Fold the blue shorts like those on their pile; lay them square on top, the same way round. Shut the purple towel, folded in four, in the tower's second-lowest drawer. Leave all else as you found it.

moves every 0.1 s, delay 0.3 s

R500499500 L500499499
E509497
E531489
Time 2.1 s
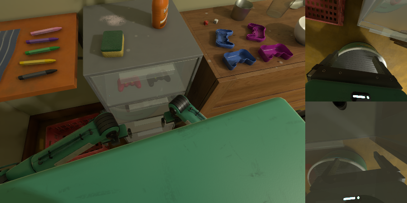C561 R527696327500600500595500531110e592648261 L459680298501600500595499531110e381632246 E482561

L500500500 E563477
E597464
E625453
E643447
E648445
E639449
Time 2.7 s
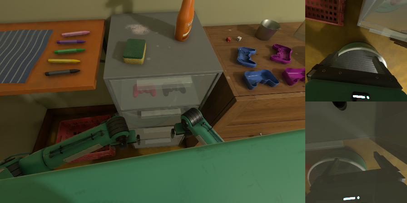C557 R545697319500600500599500510110e595649241 L472681304501600500599499511110e386633269 E494556

E618456
E586468
E550481
hold
hold
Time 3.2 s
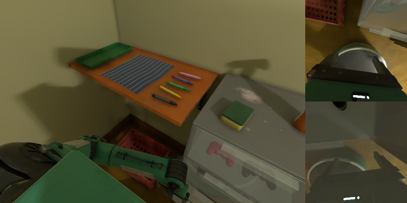C540 R590702260500600500578500437110e571654168 L528685300501600499578499438110e442638336 E539540

hold
hold
hold
hold
E498500
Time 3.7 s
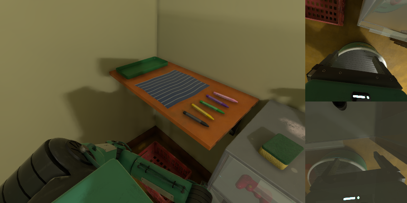C537 R593703248500600500570500428110e563655160 L536686296500600499570499429110e455639342 E546537

E486500
E465499
E438497
E411496
E385495
E363494
E344493
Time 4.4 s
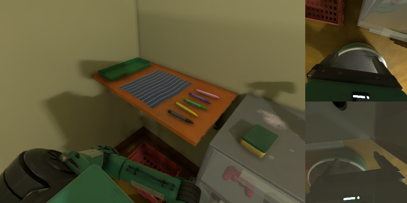C537 R589703262500600500580500440110e573655170 L525686300501600499580499441110e438639334 E537537

E331492
E323492
E320492
E323492
E332492
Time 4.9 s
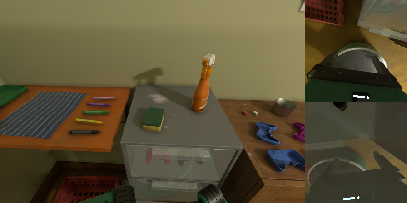C535 R543703315500600500599500512110e595655238 L471687299501600500599499512110e385639263 E493535

E347493
E366494
E388495
E415496
E444497
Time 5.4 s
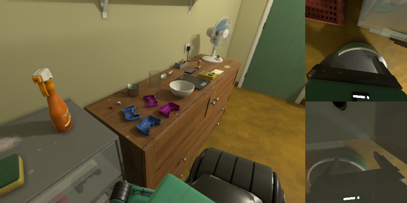C532 R456704315500600500547500588110e549656313 L428688246500600501546499589110e409640155 E438532

hold
hold
hold
hold
hold
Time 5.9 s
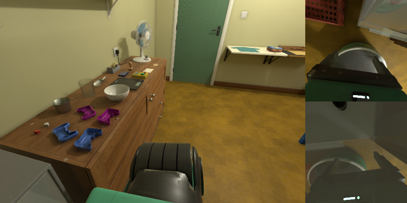C531 R433704298500600500518500598110e522657324 L427688224500600501518499598110e436641131 E420531

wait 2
B497500500
B488500500
B475500500
B462500501
B452500501
L501499500 B443500501
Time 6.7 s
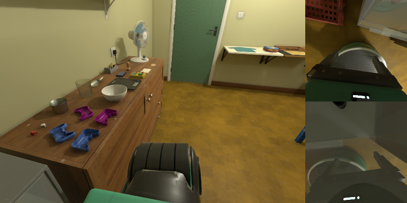C531 R433705297500600500517500598110e524656324 L428688223501600501517499599110e439641130 E420531

B437500501
B434500501
B435500501
R500500500 B439500500
B445500500
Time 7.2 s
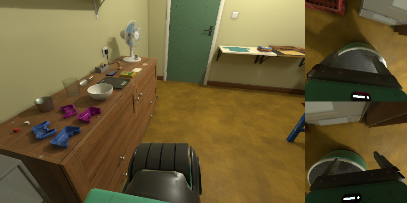C531 R433704297500600500517500598110e522657324 L427688223500600501517499599110e437641130 E420531

B453500501
B463500501
B476500500
B489500500
B498500497
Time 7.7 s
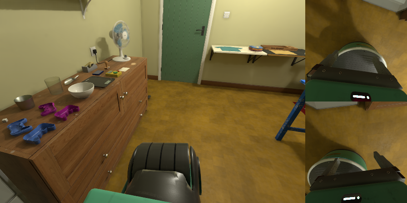C531 R432704297500600500517500599110e522657324 L426688223500600501517499599110e437641130 E420531

B500500490
B500500481
B500500473
B500500465
B500500457
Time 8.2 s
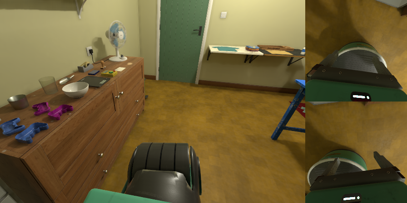C531 R433705297500600500517500598110e523657324 L427688223500600501517499599110e436641131 E420531

B500500449
B500500443
B500500437
B500500432
B500500427
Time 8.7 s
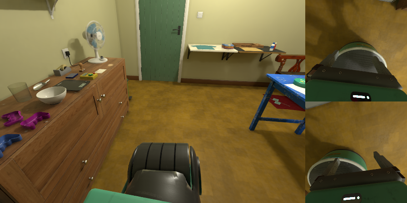C531 R433705297500600500517500598110e522657324 L427688223500600501517499599110e437641131 E420531

B500500422
B500500419
B500500417
B500500415
B500500414
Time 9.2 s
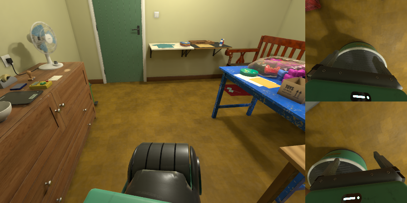C531 R433705297500600500517500598110e522657324 L427688223500600501517499599110e437641131 E420531

B500500414
B500500415
B500500416
B500500418
B500500421
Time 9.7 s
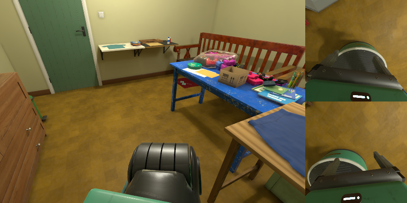C531 R433705297500600500517500598110e522657324 L427688223500600501517499599110e437641130 E420531

B500500426
B500500430
B500500436
B500500442
B500500449
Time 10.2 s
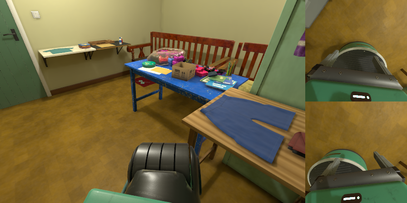C531 R433705297500600500517500598110e522657324 L427688223500600501517499599110e437641130 E420531

B500500455
B500500463
B500500471
B500500479
B500500487
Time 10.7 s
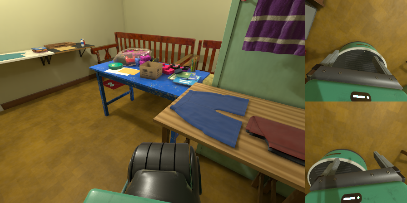C531 R433705297500600500517500598110e522657324 L427688223500600501517499599110e437641130 E420531

hold
hold
hold
hold
hold
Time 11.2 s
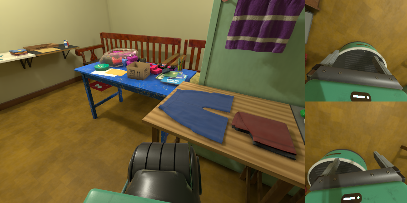C531 R433705297500600500517500598110e522657324 L427688223500600501517499599110e437641130 E420531

R500497500 L501497500
R500493500e499494500 L500494500e500494500
R501490500e500489500 L500490500e500489500
R501487500e500485500 L500486500e500485500
R501484500e500484500 L501483500e500484500
R500479500e499481500 L501480500e500481500
R500476500e499479500 L501477500e500479500
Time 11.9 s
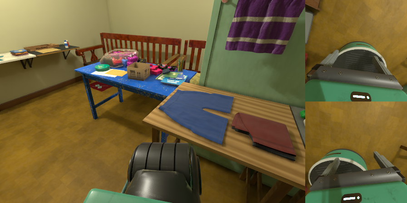C531 R433704297500600500517500598110e521657324 L427688223500600501517499599110e437641131 E420531

R500474500e499478500 L501474500e499477500
R501473500e499478500 L500472500e498477500
R501475500e499479500 L500475499e499478500
R501478500e499479500 L500479499e500479500
R501479499e499479500 L501480500e500479500
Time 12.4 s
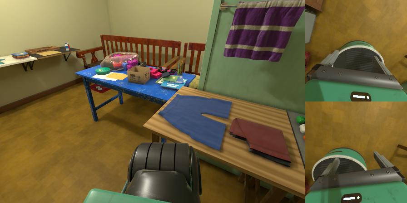C531 R432703297500600500517500598110e521657324 L427687223500600501517499599110e436641131 E420531

R500479499e499479500 L501479500e500479501
R500478500e499479500 L501477500e500479500
R501479500e500479500 L501479500e500479500
R501478500e500479500 L500478500e500479500
R501479500e500479500 L500479500e500479500
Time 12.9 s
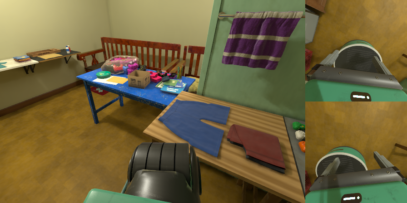C531 R433703297500600500517500598110e521657325 L427686223500600501517499599110e436640131 E420531

R500477500e499479500 L501477500e500479500
R500478500e499479500 L501478499e500479500
R500479500e499479500 L501479499e500479500
R501479500e500479500 L501480500e500479500
R501479500e500479499 L501479500e500479500
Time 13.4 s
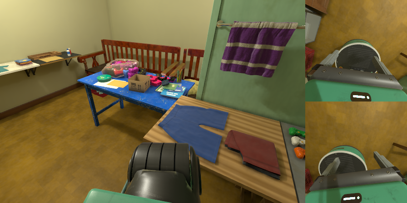C531 R433703297500600500517500598110e521657325 L427686223500600501517499599110e436640131 E420531

R501477500e499479500 L500477500e499478500
R501478499e499479500 L500477500e499478500
R500478499e499479500 L500478500e500479500
R500479500e499479499 L501479500e501479500
R501478500e499479500 L501478500e500478500
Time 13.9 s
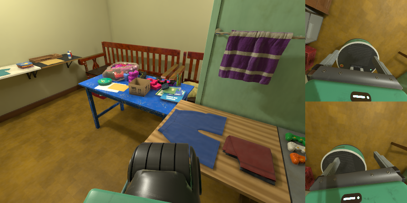C531 R433703297500600500517500598110e521657324 L427686223500600501517499599110e436640131 E420531

R501478500e500479500 L501478500e500478500
R501477500e499479500 L501478499e500478500
R500478500e499479500 L501479499e500479500
R501478500e499479500 L501478500e500479500
R501478500e499479500 L501478500e499479501
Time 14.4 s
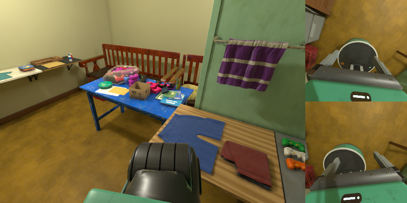C531 R433703297500600500517500598110e522657324 L427686223500600501517499599110e436640131 E420531

R501480500e499479500 L501479500e500479500
R500479499e499479500 L500478500e500479500
R501478499e499479500 L500478500e500478500
R501477500e499479500 L501478500e499478500
R501478500e499479500 L501479499e500479500
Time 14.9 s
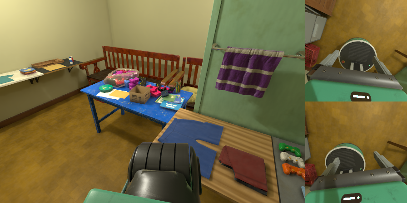C531 R433703297500600500517500598110e522657325 L427686223500600501517499599110e436640130 E420531

R500478500e499479500 L501478499e500479500
R501479500e499479500 L501479500e500479500
R501479500e500479499 L501479500e500479500
R501480500e500479499 L501480500e500479500
R500481500e499479499 L501481500e500479500
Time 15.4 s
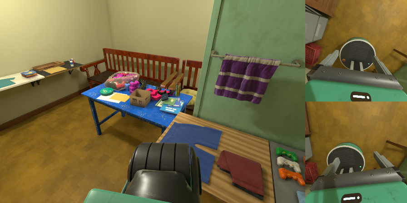C531 R433703297500600500517500598110e521656325 L427686223500600501517499599110e436640130 E420531

R501485499e499480500 L501484500e501480500
R501488499e500485500 L501488500e501485500
R501492500e500491500 L501492500e500491500
R500495500
hold
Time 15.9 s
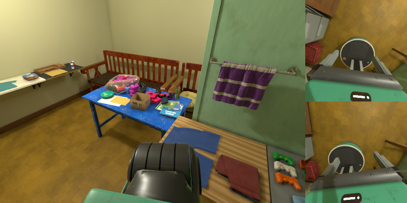C531 R433704297500600500517500599110e522657324 L427688223500600501517499599110e437641131 E420531

hold
L500498499
hold
hold
L501499500 B500500498
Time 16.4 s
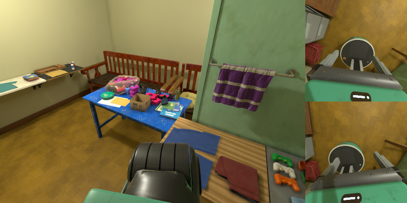C531 R433705297500600500517500598110e522657324 L427688223500600501517499599110e437641130 E420531

R501499500 B500500493
B500500487
B500500482
B500500476
B500500469
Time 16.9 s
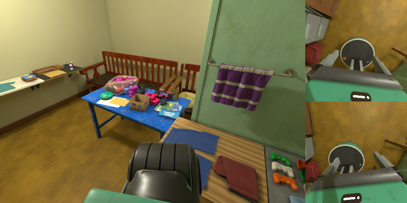C531 R433705297500600500517500598110e521657324 L427688223500600501517499599110e437641130 E420531

B500500463
B500500458
B500500454
B500500448
B500500443
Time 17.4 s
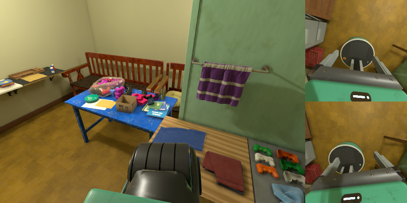C531 R433705297500600500517500598110e522657324 L427688223500600501517499599110e437641130 E420531

B500500438
B500500434
B500500430
B500500426
B500500423
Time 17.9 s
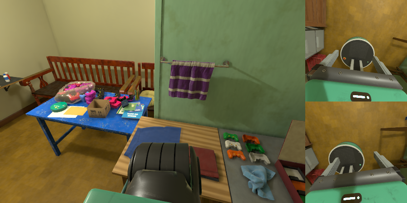C531 R433704297500600500517500598110e522657324 L427688223500600501517499599110e437641130 E420531

B500500420
B500500418
B500500416
B500500414
B500500412
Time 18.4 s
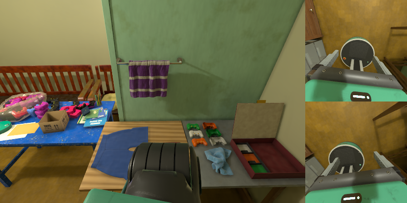C531 R433704297500600500517500598110e522657324 L427688223500600501517499599110e437641130 E420531

B500500411
B500500411
B500500411
B500500411
B500500412
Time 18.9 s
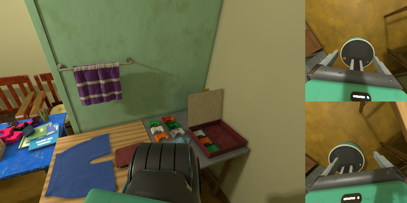C531 R433704297500600500517500598110e519657325 L427688223500600501517499599110e440641128 E420531

B500500413
B500500415
B500500416
B500500419
B500500422
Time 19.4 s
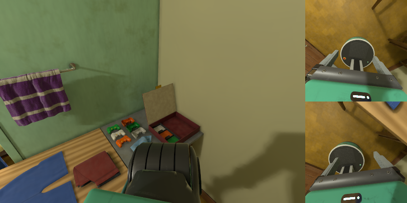C531 R433704297500600500517500598110e522657324 L427688223500600501517499599110e437641130 E420531

B500500425
B500500428
B500500432
B500500437
B500500442
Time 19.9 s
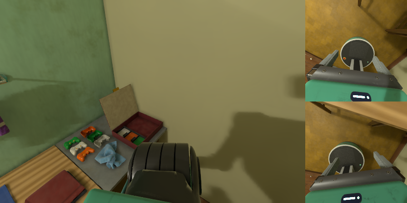C531 R433704297500600500517500598110e522657324 L427688223500600501517499599110e437641130 E420531

B500500446
B500500451
B500500456
B500500461
B500500467
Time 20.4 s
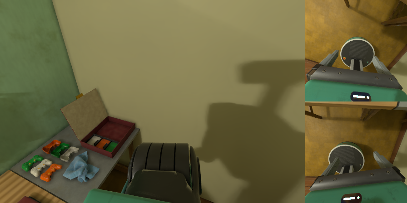C531 R433704297500600500517500598110e520657324 L427688223500600501517499599110e439641129 E420531

B500500473
B500500479
B500500485
B500500491
hold
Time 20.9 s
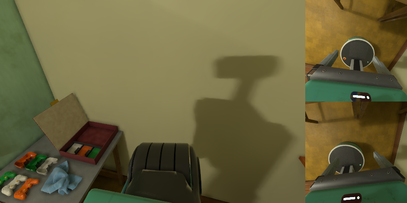C531 R433704297500600500517500598110e521657324 L427688223500600501517499599110e438641130 E420531

hold
hold
E503501
E519502
E545504
E578507
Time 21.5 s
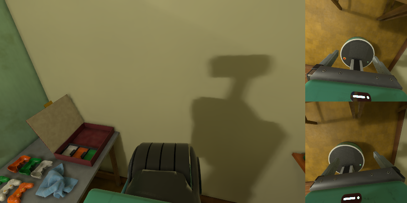C531 R433704297500600500517500598110e522657324 L427688223500600501517499599110e437641130 E420531

E610510
E636513
E653515
E660515
E657515
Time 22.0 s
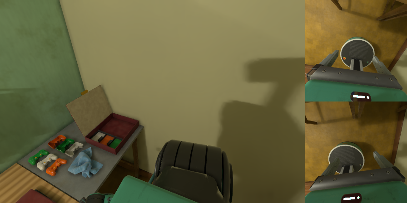C533 R458704316500600500549500587110e551656312 L429687248500600501548499588110e407640157 E439533

E644513
E622511
E592509
E557505
hold
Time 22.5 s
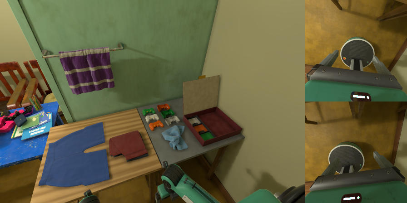C538 R532702321500600500597500526110e594655251 L462686295501600500597499526110e382639247 E485538

hold
hold
hold
hold
hold
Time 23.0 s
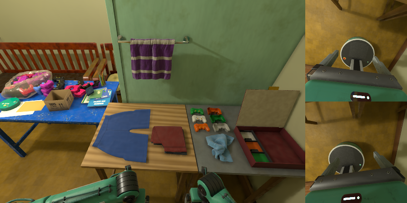C539 R553702310500600500600500500110e595654227 L479686302501600500600499501110e390638277 E500539

hold
L500499499
R500499499e500503501 Le500503501
Re500507502 Le500505502
Re500509502 Le500508503
R500498499e501511503 Le501509504
Re501513504 L500498499e501511505
Re500516504 Le501513505
Re500518505 Le502515506
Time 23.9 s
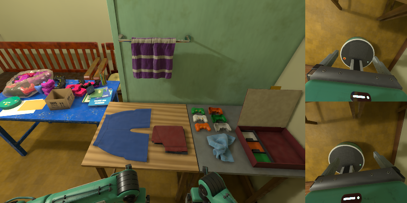C539 R553700310500600500600500500110e595654227 L480683303501600500600499500110e390638278 E500539

Re500519506 Le502516507
Re500521507 Le503517507
R500499500e499522507 Le503518507
Re499522508 L500499499e504519508
Re499522509 Le504518509
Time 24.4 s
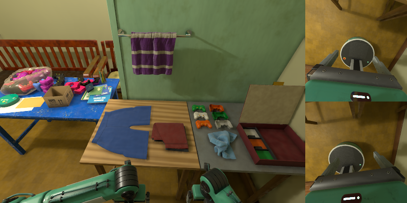C539 R553691309500600500600500500110e596654228 L480675303501600500600499500110e390637280 E500539

R499499499e499522509 Le504518509
Re499522509 L500499499e505519508
Re512517516 Le505519509
Re530510525 Le506518509
Re539504529 Le506518510
